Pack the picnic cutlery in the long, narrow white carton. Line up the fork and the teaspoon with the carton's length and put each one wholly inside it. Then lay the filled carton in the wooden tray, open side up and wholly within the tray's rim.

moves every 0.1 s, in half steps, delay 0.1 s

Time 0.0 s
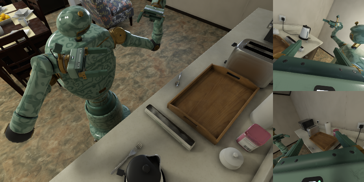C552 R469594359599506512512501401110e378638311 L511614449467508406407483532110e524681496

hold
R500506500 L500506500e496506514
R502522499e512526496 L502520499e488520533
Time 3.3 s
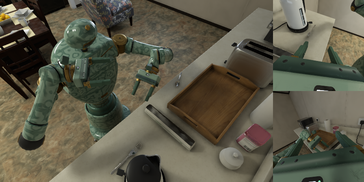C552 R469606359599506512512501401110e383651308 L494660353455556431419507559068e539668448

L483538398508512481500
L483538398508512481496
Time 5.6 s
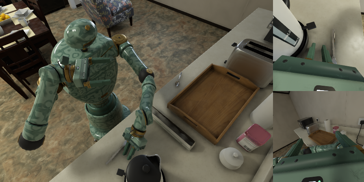C552 R469606358599506512512501401110e383651308 L476696299458571444433517572022e506667402

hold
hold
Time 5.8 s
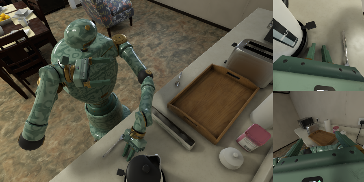C552 R469606358599506512512501401110e383651308 L476697299458571444433517572022e504667402

hold
L498500501
L498488501500500500503
L497460505
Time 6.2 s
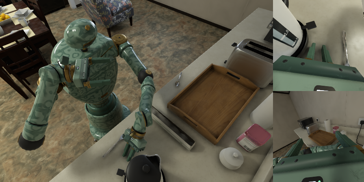C552 R469606358599506512512501401110e383651308 L476697299458571444433517572022e504667402

L487442518504498502503
L467450549512496506500e529490518
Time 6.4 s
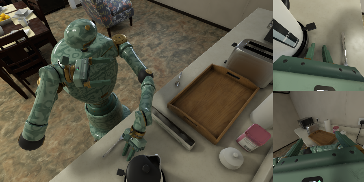C552 R469606358599506512512501401110e383651308 L475692299458571444433517572028e506664402

L451474573517494509504
L448498580519494511500
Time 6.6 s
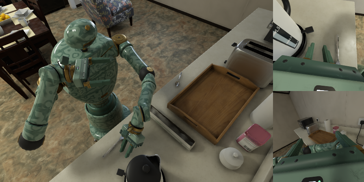C552 R469606358599506512512501401110e383652308 L471688305457573447431512571032e510665405

L452518569516496510500
L468538546511496507500
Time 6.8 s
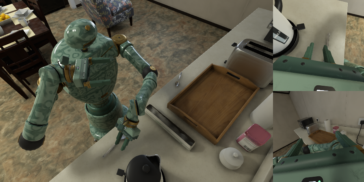C552 R469606359599506512512501401110e383651308 L466688313456574450429505570032e513667408

L483546524508498504500
L493542511
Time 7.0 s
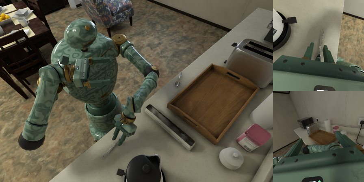C552 R469606359599506512512501401110e383651308 L463693317455575452428501569032e514670409

L498528504
L498514501
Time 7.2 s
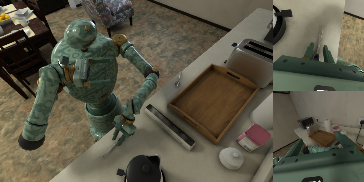C552 R469606358599506512512501401110e383651308 L463696318455576453428500569032e514671409

hold
hold
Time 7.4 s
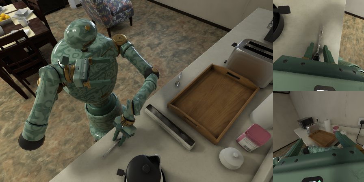C552 R469606359599506512512501401110e383651308 L463698318455576453428500569032e514672410

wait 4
L500496503
hold
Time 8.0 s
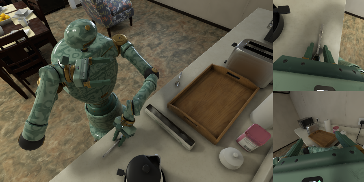C552 R469606359599506512512501401110e383651308 L463698318455576453428500569032e514672410

hold
hold
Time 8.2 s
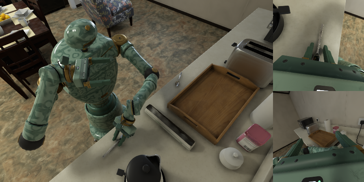C552 R469606359599506512512501401110e383651308 L463698318455576453428500569032e514672410

L500500500500500500468
hold
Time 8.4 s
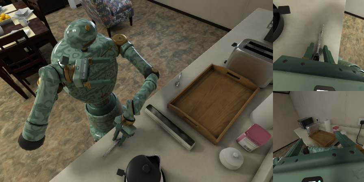C552 R469606358599506512512501401110e383651308 L463698318455576453428500569029e514672410

hold
hold
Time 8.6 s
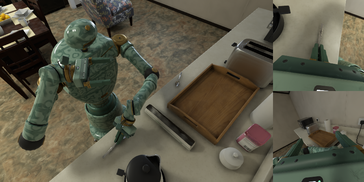C552 R469606359599506512512501401110e383651308 L463698318455576453428500569006e514672410

L498486501
L500458503
L508430507498498501500
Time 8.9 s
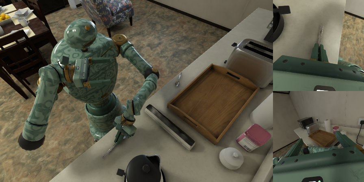C552 R469606358599506512512501401110e383651308 L463697318455576453428500569006e514672410

L526418513500490500500
L539424517500480500500
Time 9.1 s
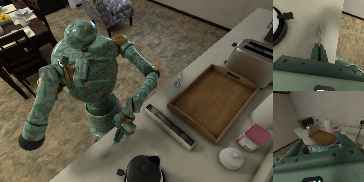C552 R469606358599506512512501401110e383651308 L464688319455575452427500568006e516665410

L542446518500470500500
L542468518498464501500
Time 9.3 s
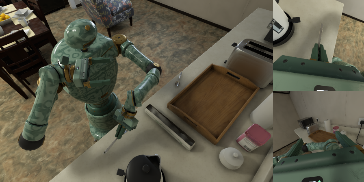C552 R469606359599506512512501401110e383651308 L469680320460575448421500562006e519662413

L544480516500462500500
L545486518500462500500e522498524
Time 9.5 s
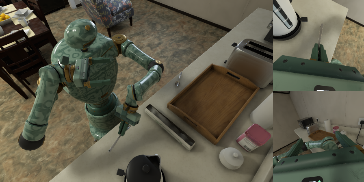C552 R469606358599506512512501401110e383652308 L474678322467575443413500550006e522661415

L546490519500464500500
L546494519500464500500
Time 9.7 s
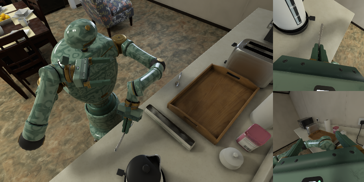C552 R469606358599506512512501401110e383651308 L478677324475575439407500538006e524661418

L548496518500462500500
L549498520500462500500
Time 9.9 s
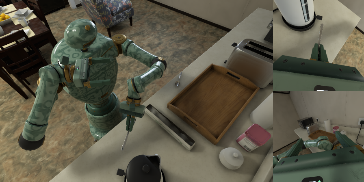C552 R469606359599506512512501401110e383651308 L483676326484575436403500525006e526660420

L547498521500462500500
L547498521500462500500
